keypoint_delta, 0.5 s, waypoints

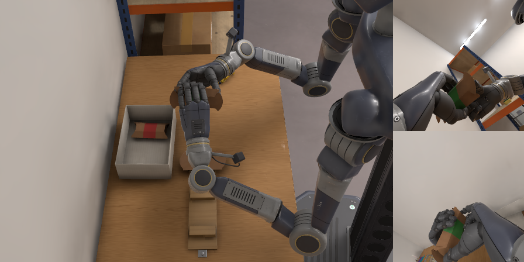R -50 957 937, -8 -4 -100, -100 -4 8, 72, tips 15 -13 123, 15 105 124, 6 44 74, -10 40 66, -21 39 59. L -50 956 941, -15 16 98, -6 98 -17, 40, tips 15 -17 124, 21 -73 125, 4 -70 124, -13 -78 121, -28 -75 109. Base. Camera 1993, -4 76 65, 100 5 0

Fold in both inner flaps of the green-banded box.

R500500500489500501511501500t500509502i500491502m500500500r500500500l500500500 L500500500501486502499515497t499484499i501510499m500501500r500502500l501503500 B500500500
